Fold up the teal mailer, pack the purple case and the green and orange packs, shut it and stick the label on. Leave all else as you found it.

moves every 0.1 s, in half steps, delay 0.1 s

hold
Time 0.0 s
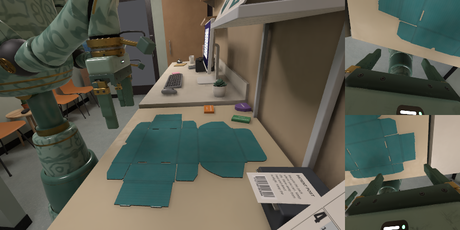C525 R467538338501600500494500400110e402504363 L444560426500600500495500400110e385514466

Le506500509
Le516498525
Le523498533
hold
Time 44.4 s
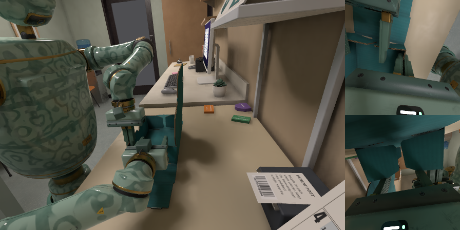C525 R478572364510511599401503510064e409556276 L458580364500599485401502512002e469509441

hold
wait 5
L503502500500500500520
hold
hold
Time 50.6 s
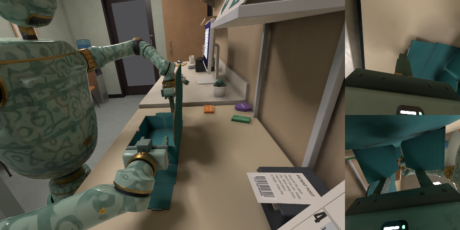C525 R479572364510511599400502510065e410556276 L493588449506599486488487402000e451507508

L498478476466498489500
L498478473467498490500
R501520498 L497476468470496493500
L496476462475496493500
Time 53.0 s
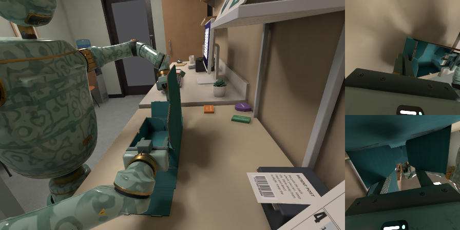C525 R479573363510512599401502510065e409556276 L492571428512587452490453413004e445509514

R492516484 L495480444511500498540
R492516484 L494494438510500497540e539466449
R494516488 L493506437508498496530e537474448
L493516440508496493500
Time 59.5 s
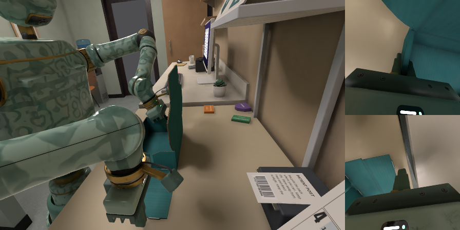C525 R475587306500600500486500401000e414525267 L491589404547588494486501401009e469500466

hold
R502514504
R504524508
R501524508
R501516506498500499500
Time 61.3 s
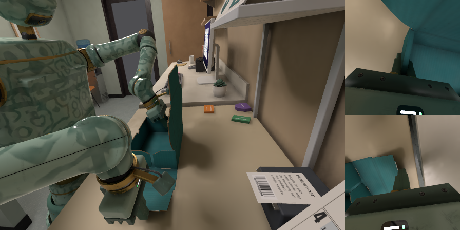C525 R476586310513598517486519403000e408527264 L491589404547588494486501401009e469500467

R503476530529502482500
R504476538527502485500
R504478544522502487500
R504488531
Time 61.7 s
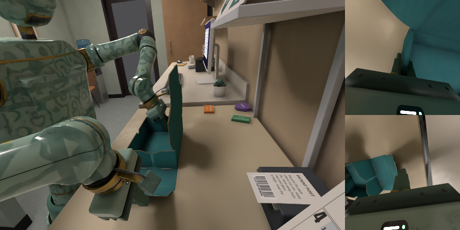C525 R476581315525591533487537408000e400527262 L491589404547588494486501401009e469500467

R502494514507500498500
hold
hold
hold
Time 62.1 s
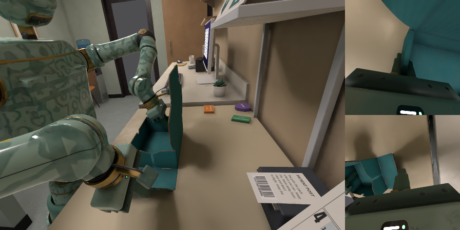C525 R476580318527589537487541410000e399527261 L491589404547588495486501401009e469500467

R500518480499498502500
R500536460495496504500
R499546459491498506500
R499544474490498507500
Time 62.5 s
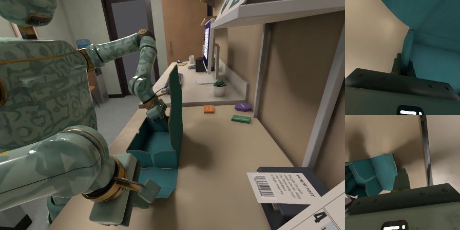C525 R476584313525590535488539409000e398527261 L491589404547588495487501401009e469500467

R502522501499500502500
R505498524509502494500
R505474539514504491500
R507462550514502491500
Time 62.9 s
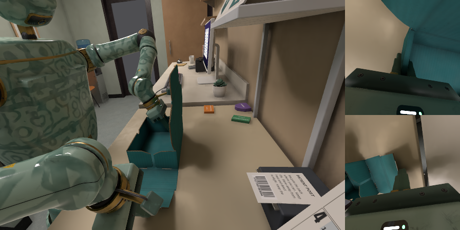C525 R477587313526590536488540409000e398529261 L491589404547588495487501401009e469500466

R508456556514500495500
R509454547512498501510
R510450543508496506507e530490507
R511450541505496506519
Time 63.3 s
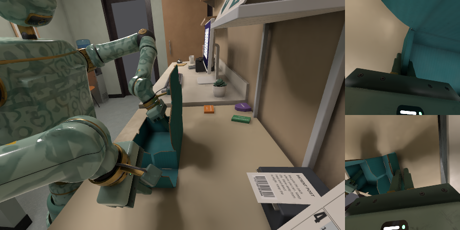C525 R478578323527586544489548413010e400528262 L491589404547588495487501401009e469500466

R510452543501498506500
R508460546498500503540
R508468552492500501528
R510478556489500502518
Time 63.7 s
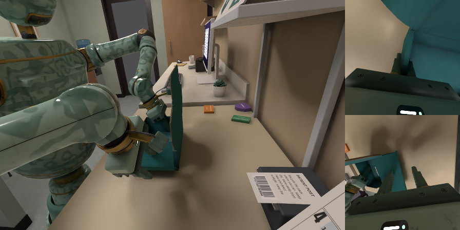C525 R479570331523587544488547413049e407526264 L491589404547588495487501401009e469500466

R509492557488500499500
R508506559490502497506
R508516559491502496500
R508520556492502494497
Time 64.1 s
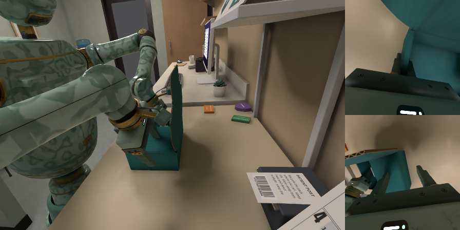C525 R481568344525590536488540409073e418526270 L491589404547588495487501401009e469500466

R507528550486504492500
R504536544482504491488
R505542534476504492500
R504544518472502491490
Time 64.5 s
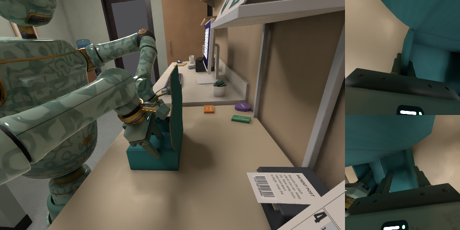C525 R483574354531592526487530406058e428528276 L491589404547588495487501401009e469500466

R503542502469502491500
R502546504468500493484
R504542498466500492500
R504540501470500493500e537488541
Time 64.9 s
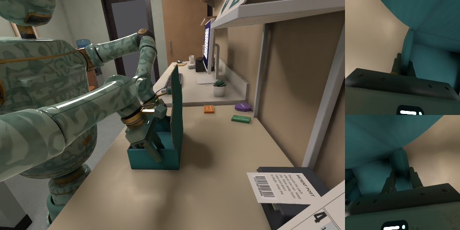C525 R483581353537593502487507401036e435526283 L491589405547588495487501401009e469500467

R504526501484500495500e523484525
R503514500494498498500e510486510
Re503494502
hold
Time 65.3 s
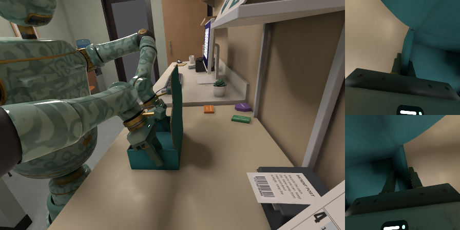C525 R484585352540591491487496401035e440523289 L491589405547588495487501401009e469500467

hold
R502508497500500497490
R504508488496500495490
R505510486495498494490
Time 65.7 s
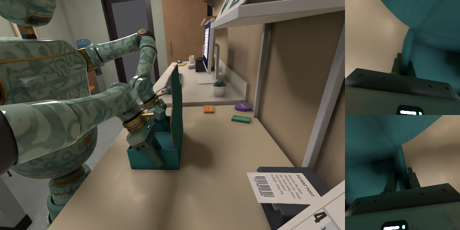C525 R484585352542591492488497401028e440522288 L491589405547588495487501401009e469500467

R507512480495500494490
R508514483496502495490
R508514489499502494490
R508514493498502496491 L501510498505502494500
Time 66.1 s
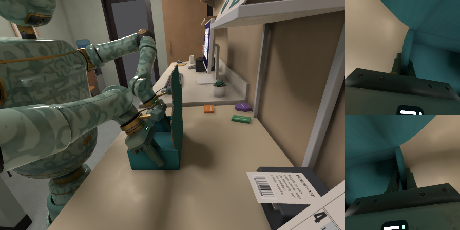C525 R484585350546589494489499401017e438523285 L491589404547588495487501401009e469500466

R508514496497502498492
R508514499496500499494
R507514500496500499500
R509518502495500496500
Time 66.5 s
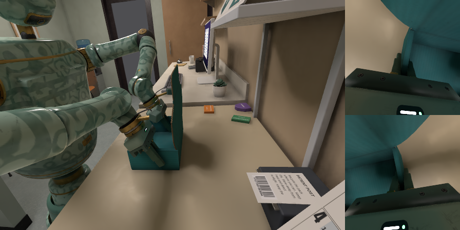C525 R484585349547588494489499401009e437523284 L491589404547588495487501401009e469500466

R510522500494502495500e513498515
R508528499e513496515
R507532500496502499505e512500514
R507536500
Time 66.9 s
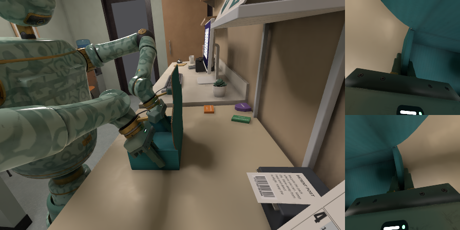C525 R485586349550586493489499401010e437522285 L491589404547588495487502401009e469500466

R504536501496502502510
R504530501
R504524498
hold
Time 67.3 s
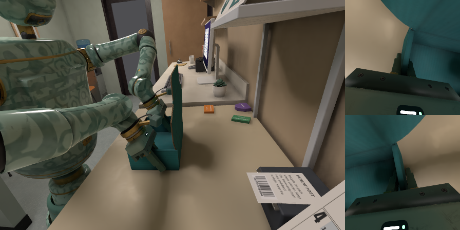C525 R485589349549587493489498401020e438523286 L491589404547588495487501401009e469500466

R507522498496502499500
R507522498497502498490
hold
hold
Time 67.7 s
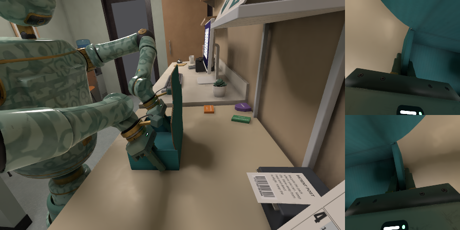C525 R484589349548588493489498401013e438523286 L491589404547588495487501401009e469500466

hold
hold
R508520499496500495514
hold
hold
